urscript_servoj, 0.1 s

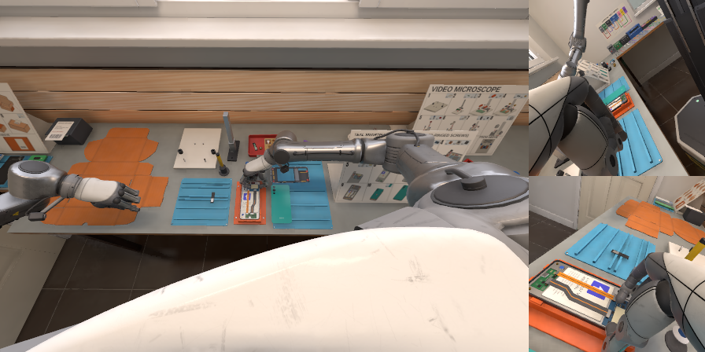R joints 35 46 -66 106 77 -44 -15, 467 -91 33, -28 11 -95, 31 95 2, 19, tips 15 26 123, 18 72 124, 7 49 68, -11 46 60. L joints 44 74 -80 88 -33 64 59, 451 299 161, -10 -30 -95, 30 90 -31, 0, tips 23 -48 87, 19 -51 134, 6 -47 80, -11 -44 71. Torso joints 825. Base. Head -18 60. Camera 119 -19 744, 47 -16 -87, -31 -95 0
servoj([0.6022, 0.7983, -1.1460, 1.8551, 1.3445, -0.7743, -0.2691]) # right
rq_move(209) # right
set_thumb([0.015, 0.026, 0.123]) # right
set_index([0.018, 0.072, 0.124]) # right
set_middle([0.007, 0.049, 0.068]) # right
set_ring([-0.011, 0.046, 0.060]) # right
servoj([0.7619, 1.2902, -1.4027, 1.5372, -0.5789, 1.1138, 1.0367]) # left
rq_move(255) # left
set_thumb([0.023, -0.048, 0.087]) # left
set_index([0.019, -0.051, 0.134]) # left
set_middle([0.006, -0.047, 0.080]) # left
set_ring([-0.011, -0.044, 0.071]) # left
set_torso([0.825])
set_base([0.000, 0.000, 0.0000])
set_head([-0.3152, 1.0462])

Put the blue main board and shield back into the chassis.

servoj([0.5826, 0.8368, -1.1279, 1.9232, 1.2863, -0.7697, -0.1778]) # right
rq_move(208) # right
set_thumb([0.016, 0.026, 0.124]) # right
set_middle([0.007, 0.049, 0.070]) # right
set_ring([-0.011, 0.045, 0.062]) # right
servoj([0.7623, 1.2899, -1.4027, 1.5401, -0.5799, 1.1109, 1.0387]) # left
set_index([0.019, -0.052, 0.134]) # left
set_base([0.000, 0.000, 0.0001])
set_head([-0.3127, 1.0462])
